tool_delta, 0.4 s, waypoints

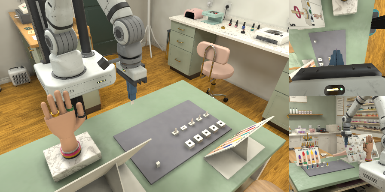R -41 394 553, 1 100 0, -58 0 81, 0. Base. Camera 1478, 0 58 81, 100 0 0

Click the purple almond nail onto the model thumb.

R610541458500501500500 B500500500
